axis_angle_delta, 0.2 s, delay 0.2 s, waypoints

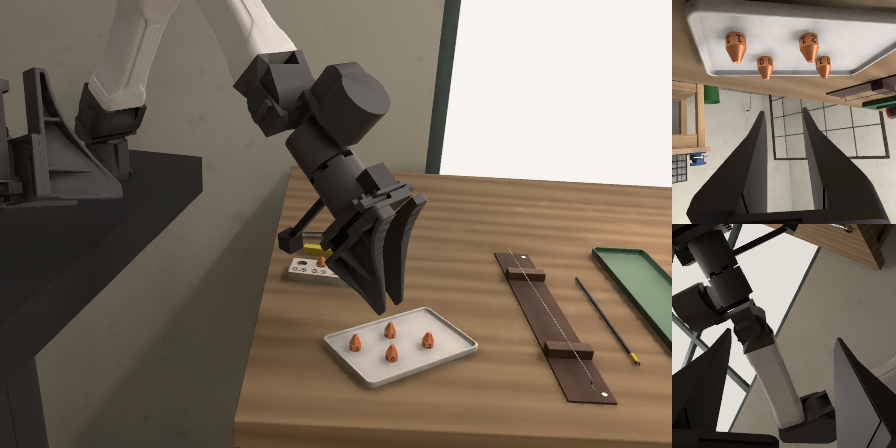R 247 -92 188, 53 82 -20, -82 45 -34, 75. L 517 12 63, 65 -41 -64, 54 84 1, 27. Camera 538 -591 403, -12 91 -39, 99 15 6

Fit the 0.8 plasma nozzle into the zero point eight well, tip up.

right position: 0.0 0.0 0.0
left position: 0.9 -1.7 -1.8; rotation: 0.36 0.66 -0.66 1.4
